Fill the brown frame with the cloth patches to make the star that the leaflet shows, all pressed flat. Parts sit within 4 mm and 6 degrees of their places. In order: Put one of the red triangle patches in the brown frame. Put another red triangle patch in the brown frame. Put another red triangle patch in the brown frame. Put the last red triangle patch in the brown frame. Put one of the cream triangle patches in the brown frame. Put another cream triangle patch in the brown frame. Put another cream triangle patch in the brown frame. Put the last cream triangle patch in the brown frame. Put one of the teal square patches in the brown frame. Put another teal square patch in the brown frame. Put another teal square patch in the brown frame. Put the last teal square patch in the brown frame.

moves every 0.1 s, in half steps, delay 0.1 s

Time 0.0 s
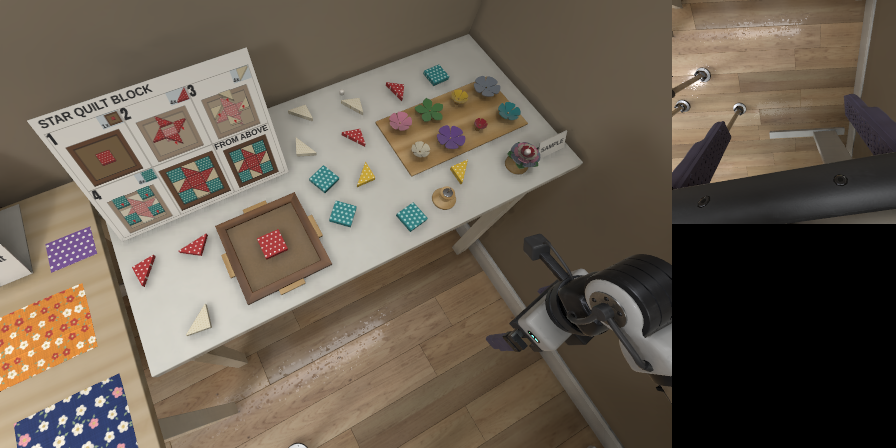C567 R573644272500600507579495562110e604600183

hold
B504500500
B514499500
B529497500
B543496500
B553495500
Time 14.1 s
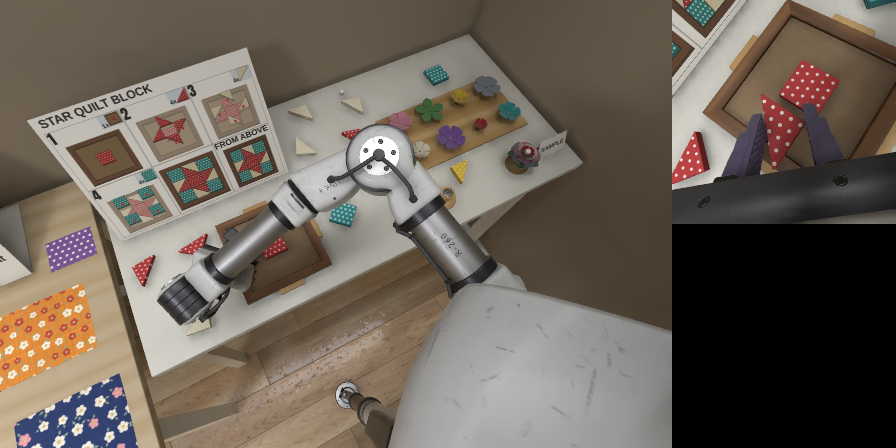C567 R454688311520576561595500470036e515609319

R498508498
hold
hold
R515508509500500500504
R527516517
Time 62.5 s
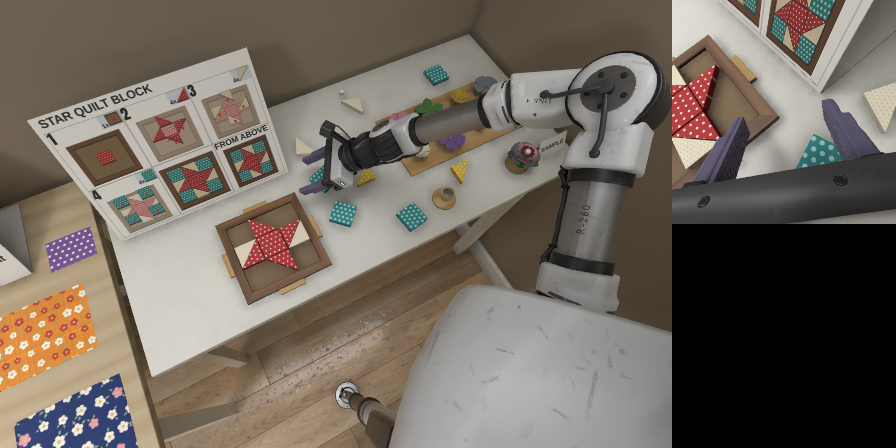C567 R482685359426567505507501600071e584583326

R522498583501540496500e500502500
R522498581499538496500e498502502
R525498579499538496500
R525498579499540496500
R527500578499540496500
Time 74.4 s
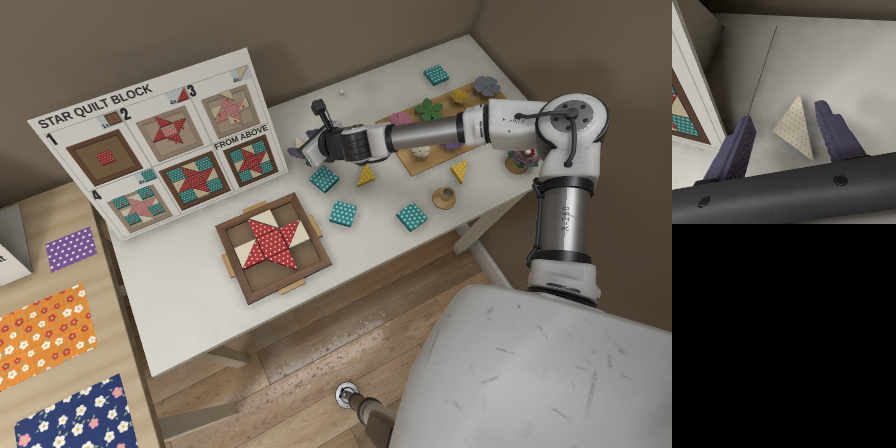C567 R477693385443567547563500578058e589611336

R500522500e495516503
R500512500e498508502
Re502506500
hold
R502500500500500498489
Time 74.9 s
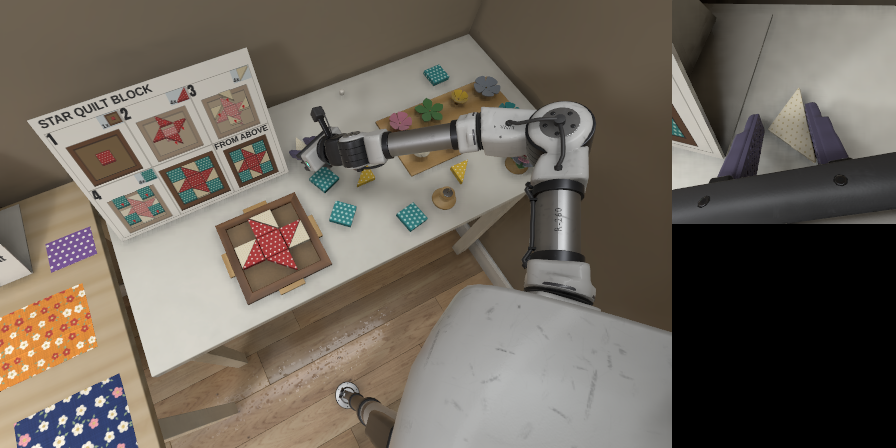C567 R477697385443567548564500577041e588616337

hold
hold
hold
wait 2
R501484494500498500490
R503468484
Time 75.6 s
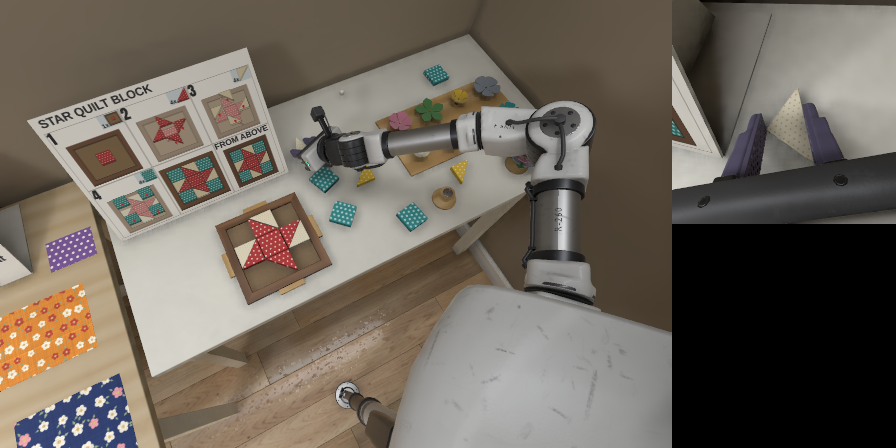C567 R477697386443567548564500577037e588616337

R507460461500496500500
R509462439500494500500e531470487
R511470417500492500500e531476487
R511476402500490502500e535482486
R510484396500488500500
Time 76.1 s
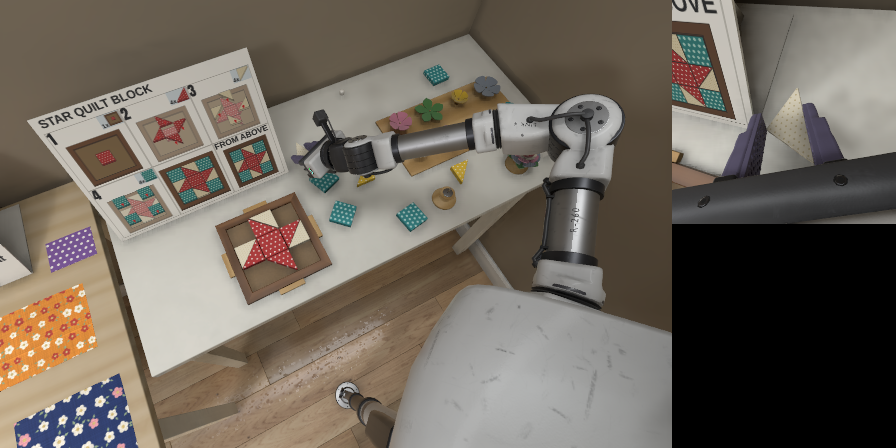C567 R479688373441567545561499579036e594609334

R506488395498486500500
R503492393498486500500e517502495
R499496392500486500500e506506499
R494498393500486500500e502510502
R490498393500486500500e491514506
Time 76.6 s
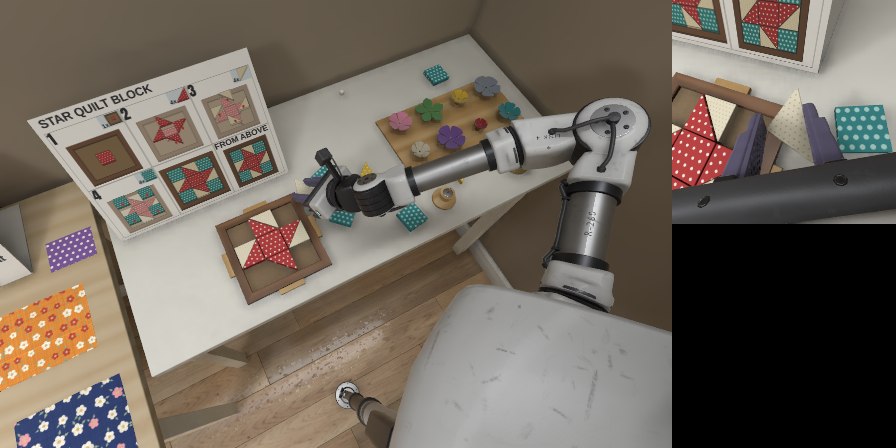C567 R480685345436567538551500586036e600609332

R484500394500486500500e478516512
R478500395500484500500e463518514
R471506397498484500500e452522518
R466508403498484500500e442524520
R466512417500484500500e440526518
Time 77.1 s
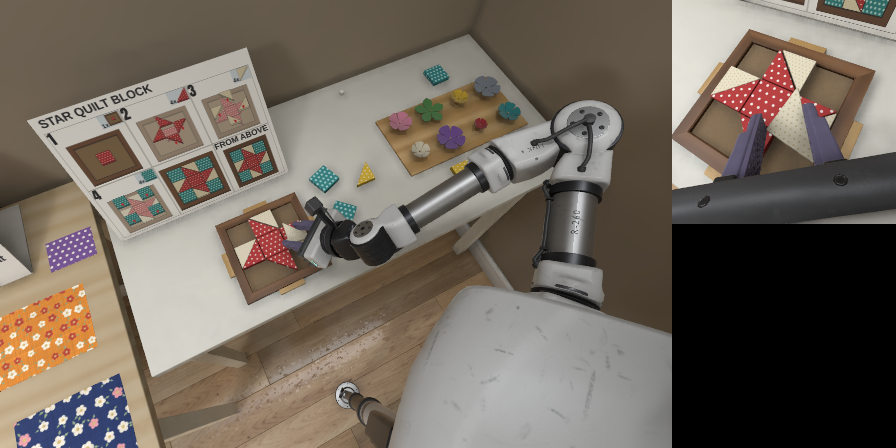C567 R475686318432567529539500592036e593613335

R467516433500488500500e441530514
R475522457500492500500e457530511
R484524475500494500500e471528505
R494516489e489518502
Re496506499
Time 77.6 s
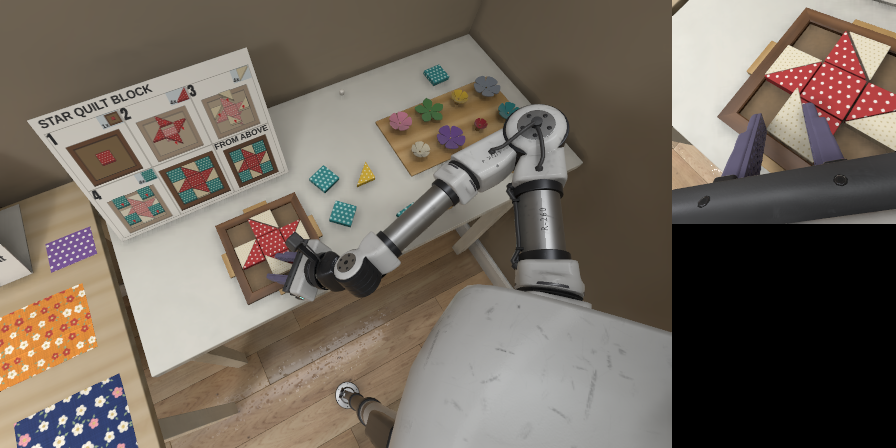C567 R468690302429567522530500595036e580621338

hold
hold
R502504502500500500504
R502510502
R502514502
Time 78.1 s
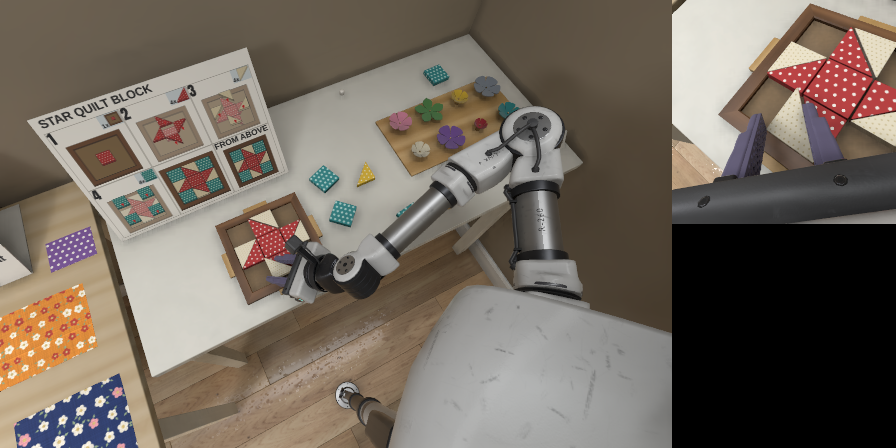C567 R468691302429567522529500596036e580622339

R502514502
R502512502
R500508502500500500510
R500504502500500500507
hold
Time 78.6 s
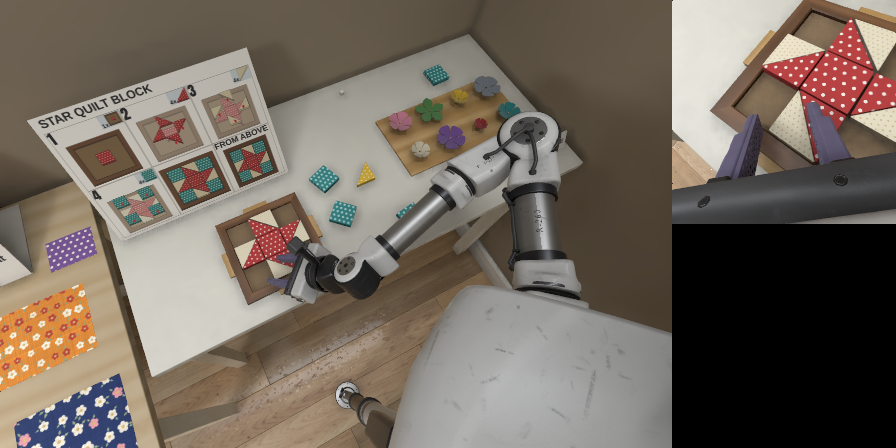C567 R468694303429567522530500596047e580625339

hold
hold
hold
hold
R502496502500500500470
R501492504
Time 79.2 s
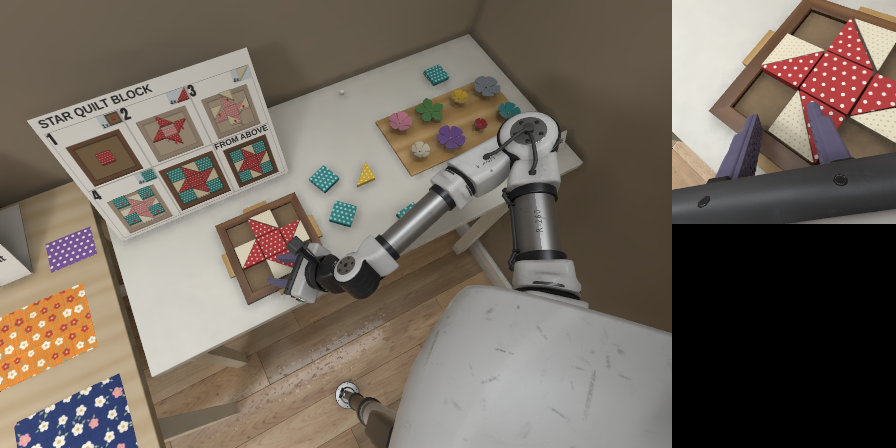C567 R468694303429567522529500596044e580625339

hold
hold
R500506500
R500512500e500506502
R500512500e498504502
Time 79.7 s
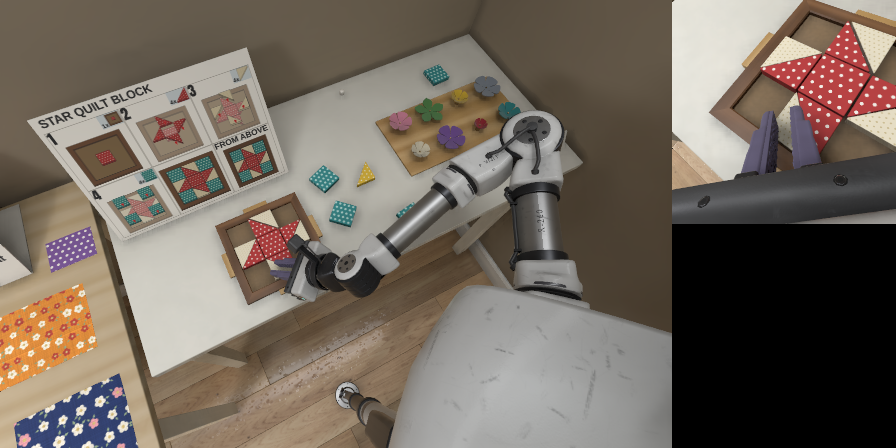C567 R469694303429567522529500596014e581624339

hold
hold
hold
R505488505500500500540
R512474512500500500540
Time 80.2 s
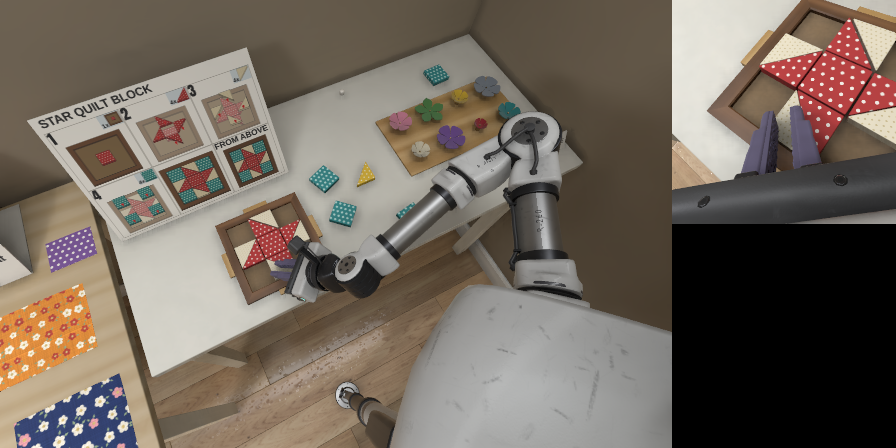C567 R469695303429567522529500596014e581625339

R528464527500502500540
R545466543500502500540e569444480
R561474559500500500540e593446468
R569482569500500502540e617470460
R575490572500500502537e624496451
